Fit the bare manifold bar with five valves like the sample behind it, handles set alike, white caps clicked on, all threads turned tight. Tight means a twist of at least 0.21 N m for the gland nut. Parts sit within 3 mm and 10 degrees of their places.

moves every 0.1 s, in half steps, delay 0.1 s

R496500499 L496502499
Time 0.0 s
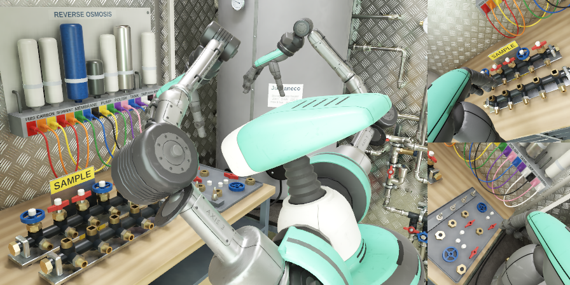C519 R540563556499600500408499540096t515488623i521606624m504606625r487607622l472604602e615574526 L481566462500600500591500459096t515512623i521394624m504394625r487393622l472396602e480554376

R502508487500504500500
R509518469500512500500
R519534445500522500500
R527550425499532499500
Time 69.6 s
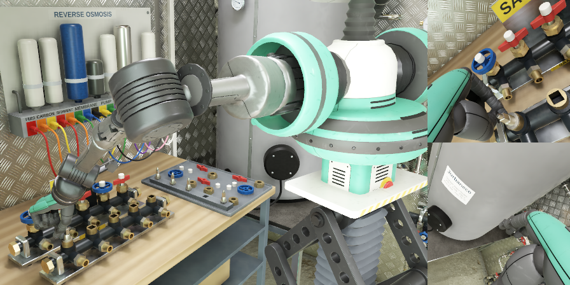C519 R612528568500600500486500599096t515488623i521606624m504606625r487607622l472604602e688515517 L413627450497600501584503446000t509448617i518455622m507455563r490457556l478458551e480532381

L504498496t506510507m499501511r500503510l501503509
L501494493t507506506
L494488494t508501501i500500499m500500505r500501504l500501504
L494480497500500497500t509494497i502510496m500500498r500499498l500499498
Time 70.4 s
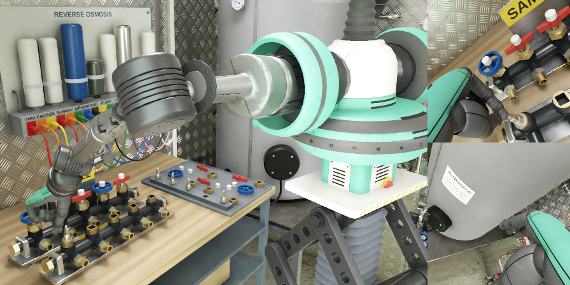C519 R612528568500600500486500599096t515488623i521606624m504606625r487607622l472604602e688515517 L413622449500600500584500446000t508452621i518454623m506457570r490460562l479460556e481530380

Lt508501502i500498501m500500497r500499497l500500498
L501488501t507504502i500496502m500500499r500500499
L504468507t506511502i499489503m500500502r500500502l500500502
L518458527t506519502i499481502m500500506r500500502l500500503
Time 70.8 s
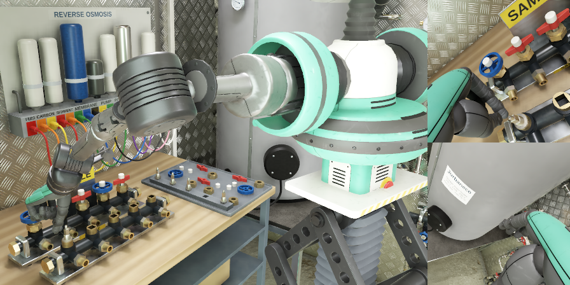C519 R612528568500600500486500599096t515488623i521606624m504606625r487607622l472604602e688515517 L413620449500600500584500446000t508453622i518453624m506456567r490459560l479460554e482529380

L541462561500502500500t505521502i498479502m500500506r500500506l500501503
L559476588t503514501m500500504l500500502
L570490605500504500500m500500502r500500502l500500502
L574500612r500500501
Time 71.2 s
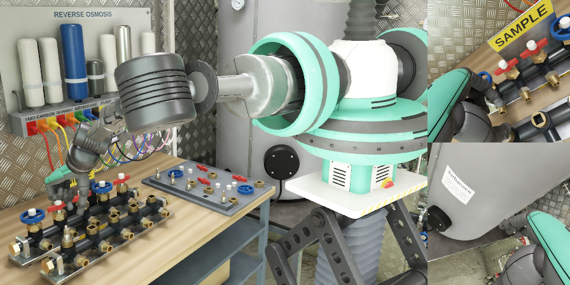C519 R612528568500600500486500599096t515488623i521606624m504606625r487607622l472604602e688515517 L420614459500600500584500446013t513473624i516433626m506457573r490460565l478461557e482529380

L576504614500504500500t501500500l501500501
L576504611i499500500l501500501
L576504611500502500500
L576506611500502500500i499500500
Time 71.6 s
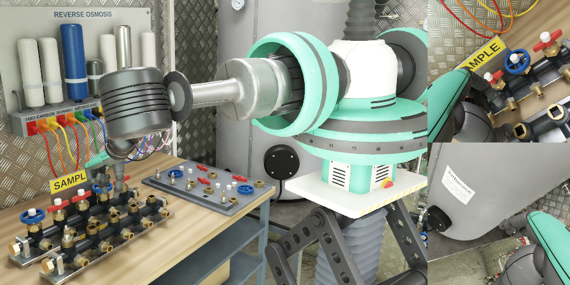C519 R612528568500600500486500599096t515488623i521606624m504606625r487607622l472604602e688515517 L437614484500600501583500444015t514474624i516432626m506457574r490460566l479461559e473535389

L577510612499504499500t500500501
L576512611e457540604
L576516611500504500500
L573516611
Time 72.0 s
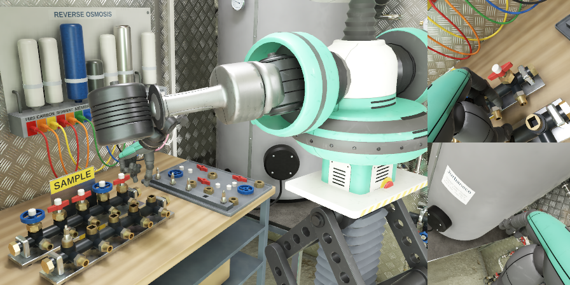C519 R612528568500600500486500599096t515488623i521606624m504606625r487607622l472604602e688515517 L452616507501600500582499443015t514474624i515432626m506457574r490460566l479461559e463544407

L576520611
L574522609499502501500
L574526609499504501500
L571528604e519534616
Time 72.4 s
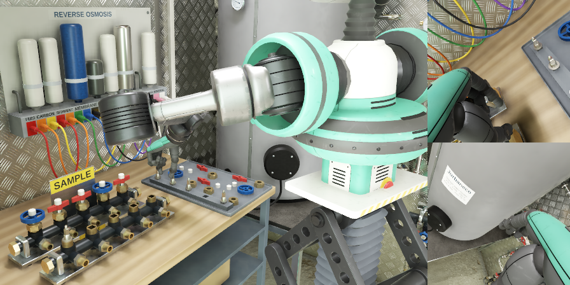C519 R612528568500600500486500599096t515488623i521606624m504606625r487607622l472604602e688515517 L467621530500600499581499441015t514474625i515432626m506457574r490460566l479461559e460552432

L564526594501504501500e526526606
L552524575
L535524550
L518518527
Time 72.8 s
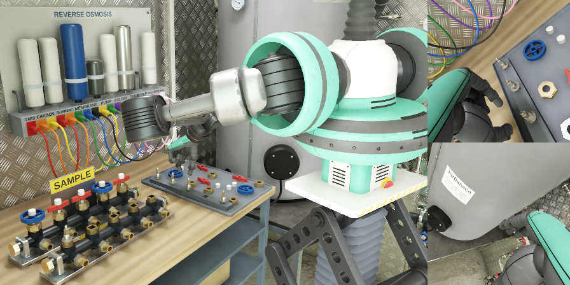C519 R612528568500600500486500599096t515488623i521606624m504606625r487607622l472604602e688515517 L479626547500600499580500439015t514474625i515432626m506457574r490460566l479461559e464558454

L507508510
hold
hold
hold
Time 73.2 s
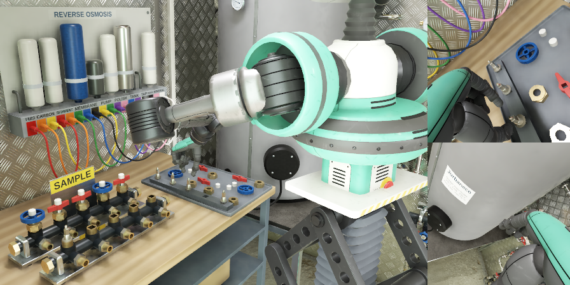C519 R612528568500600500486500599096t515488623i521606624m504606625r487607622l472604602e688515517 L481628550500600500580500439015t514474625i515432626m506457574r490460566l479461559e466560458

L500518500t501499500
L500538500
L500544500
L500536500
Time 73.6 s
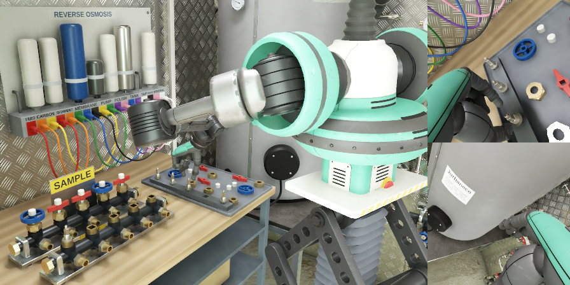C519 R612528568500600500486500599096t515488623i521606624m504606625r487607622l472604602e688515517 L481633550500600500580500439015t515474625i515432626m506457574r490460566l479461559e467562458

L500520500
L500508500
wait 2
Lt500495500i500505500
hold
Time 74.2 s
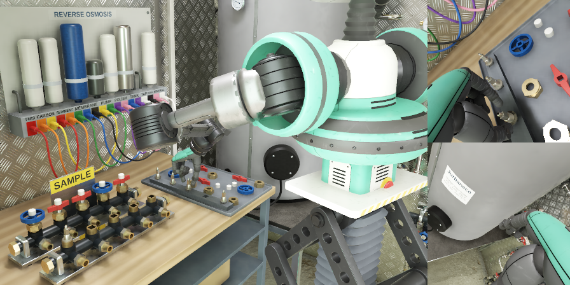C519 R612528568500600500486500599096t515488623i521606624m504606625r487607622l472604602e688515517 L481636550500600500580500439014t515474625i515432626m506457574r490460566l479461559e468564458

Lt500495500i500506500
Lt500495500i501506500
Lt500495500i501506500
Lt500495500i501506500
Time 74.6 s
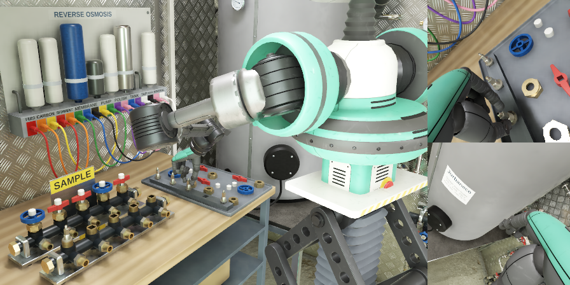C519 R612528568500600500486500599096t515488623i521606624m504606625r487607622l472604602e688515517 L481636550500600500580500439005t515467625i516439626m506457574r490460566l479461559e468564458

Lt499495500i500506500
Lt499495500i500506500
Lt500496498i500505498
Lt502491496i502510496m500500498r500500498l500500499
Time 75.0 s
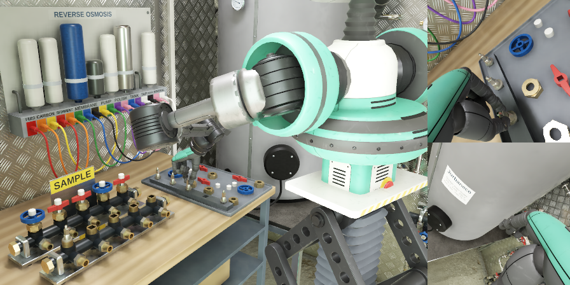C519 R612528568500600500486500599096t515488623i521606624m504606625r487607622l472604602e688515517 L481636550500600500580500439000t515463625i516443627m506457574r490460566l479461559e468564458

Lt503485494i503514494m500500497r500500497l500500497
Lt502482494i502512495m500500497r500500497
L501488499t502483494i501510495m500500497r500500497l501499497
L501466499m500500497r500500497e493482499
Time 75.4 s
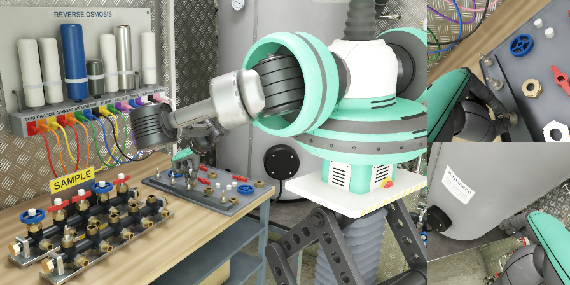C519 R612528568500600500486500599096t515488623i521606624m504606625r487607622l472604602e688515517 L481636550500600500580500439000t515465625i517448626m506457572r490460563l479461557e468564458

L494448491t502482494m500500497r500500497l501499498e485472487
L485444476t502485495i502513494m500500497r500500497l500500498e478470472
L466448446e471470442
L448450419t502487496i503515494m500500497r500499497l500500498e465464408
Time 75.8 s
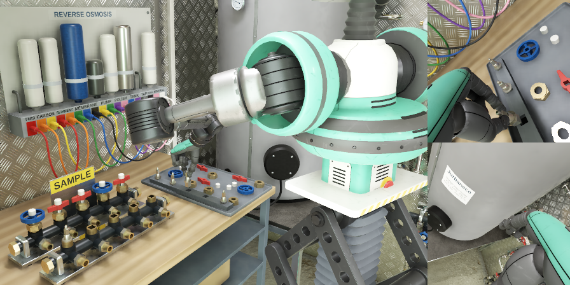C519 R612528568500600500486500599096t515488623i521606624m504606625r487607622l472604602e688515517 L480628548500600500580500439000t515462624i516444626m506456568r490460560l479459554e465560455

L434450399500498500500e468458385
L430452389m500500497l500499498e478456373
L430454386500498497500e492454370
L429458388t502487495m500499498r500499499l500499499e505452369
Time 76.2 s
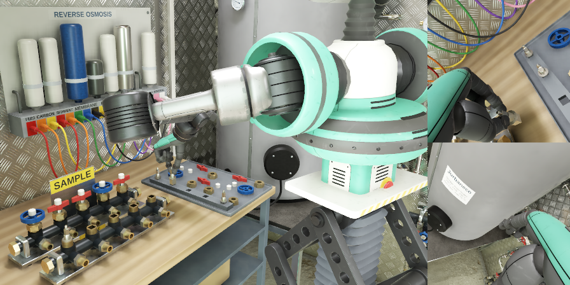C519 R612528568500600500486500599096t515488623i521606624m504606625r487607622l472604602e688515517 L468618529499600500580501440000t515462624i517444626m506456565r490459557l479459552e460552434

L427470386499498499500e519456371
L427482383e531454377
L425488381500498500500r499498499
L425492381500498500500
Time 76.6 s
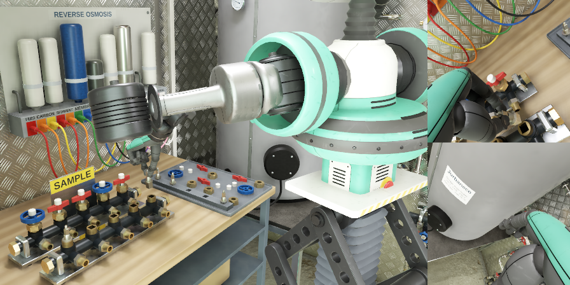C519 R612528568500600500486500599096t515488623i521606624m504606625r487607622l472604602e689515517 L453612506500600500581500441000t515462624i517444626m506455563r490458556l478458551e463542408

L425494381
L425496381499498499500
L427498386500498500500
L434502396500498500500
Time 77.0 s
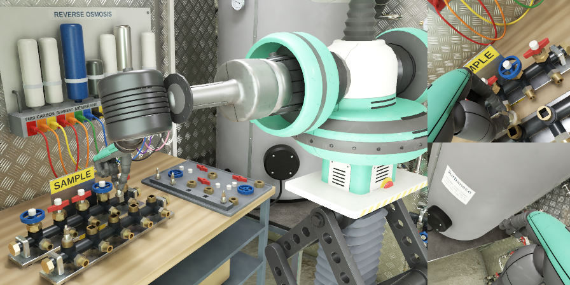C519 R612528568500600500486500599096t515488623i521606624m504606625r487607622l472604602e688515517 L438611481500600500581500441000t515462624i517444626m506455563r490457556l478458551e475534387

L450510420500498500500
L468524453
L486526480t503487496
L496516496
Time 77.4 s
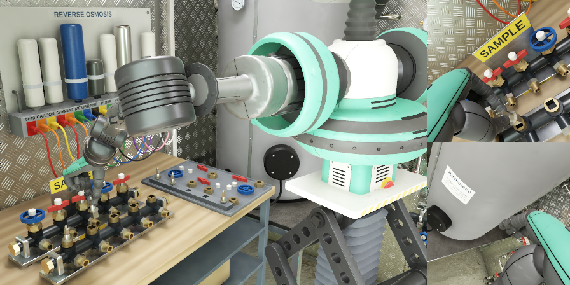C519 R612528568500600500486500599096t515488623i521606624m504606625r487607622l472604602e688515517 L427613465500600500582500442000t515462624i517444626m506455563r490457556l478458551e482530380

hold
hold
hold
hold
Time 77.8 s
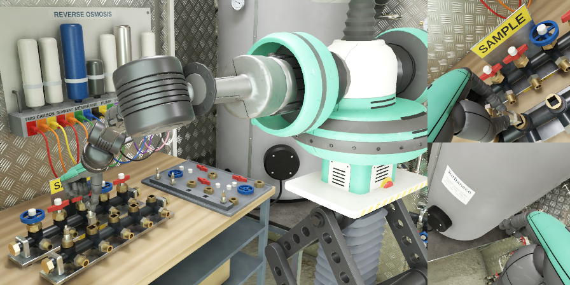C519 R612528568500600500486500599096t515488623i521606624m504606625r487607622l472604602e688515517 L427615464500600500582500442000t516462624i517444626m506455563r490457556l478458551e481530380

L503504497500492508500
L506508497500486514500
L504510499501488513500
L500508500
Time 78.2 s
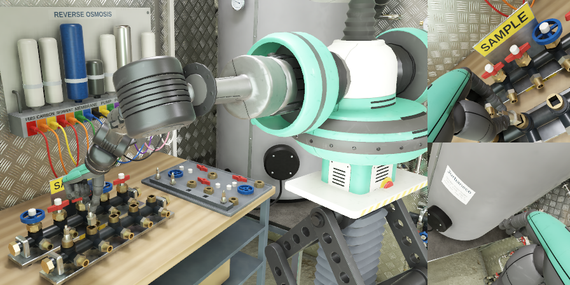C519 R612528568500600500486500599096t515488623i521606624m504606625r487607622l472604602e688515517 L427616464495600500584504446000t516462624i517444626m506455563r490457556l478458551e481531380

L499508499
L497508500
L497508500
L497506500
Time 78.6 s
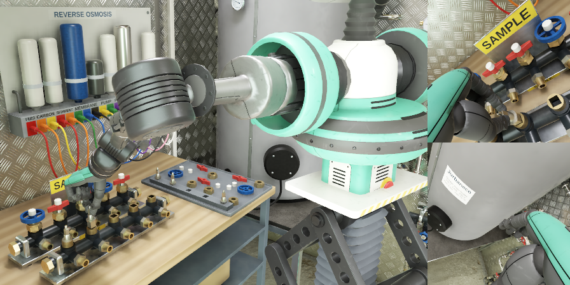C519 R612528568500600500486500599096t515488623i521606624m504606625r487607622l472604602e688515517 L427618464493600500585506448000t516462624i517444626m506455563r490457556l478458551e481531381

L500506500
L500508500
hold
hold
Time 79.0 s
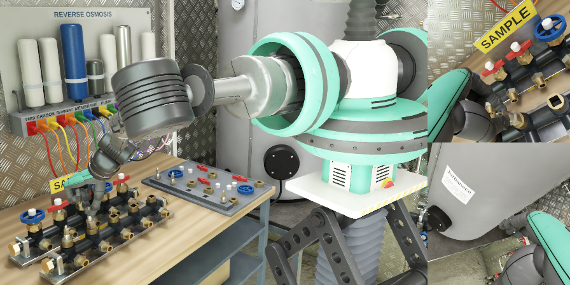C519 R612528568500600500486500599096t515488623i521606624m504606625r487607622l472604602e688515517 L427618464493600500585507448000t516462624i517445626m506455563r490457556l478458551e480532381

Lt504487495
hold
L501506499
L501510499
L501516499
L501520499
L501522499
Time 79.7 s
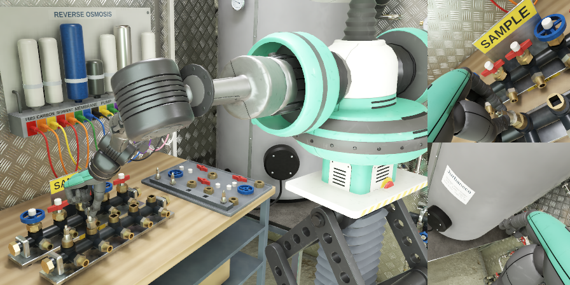C519 R612528568500600500486500599096t515488623i521606624m504606625r487607622l472604602e688515517 L427619464492600501585507448000t516462624i517445626m506455563r490457556l478458551e480532381

L500526497
L500528497
L499528496
L499532496t500487495
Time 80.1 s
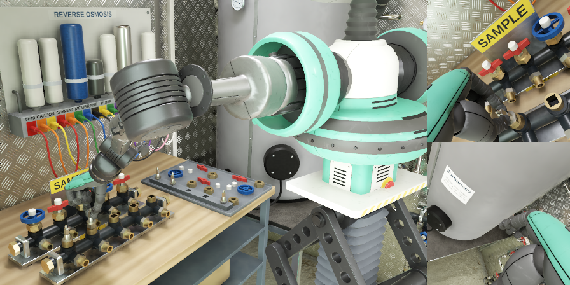C519 R612528568500600500486500599096t515488623i521606624m504606625r487607622l472604602e688515517 L427620464492600501585507448000t517462624i517445625m506455563r490457556l478458551e479532382

hold
hold
Lt500494499i500509497m500500501r500501501l500500501
Lt500495499m500500502r500501502l501501502
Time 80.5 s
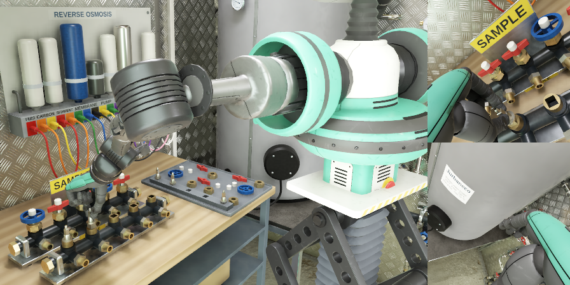C519 R613528568500600500486500599096t515488623i521606624m504606625r487607622l472604602e688515517 L427621465492600501585508448000t516461623i517444626m506455563r490457556l478458551e479532382

L499530490m500501503r500501503l501501503
L499534487
L497538486m500500503r500501502
L497542486
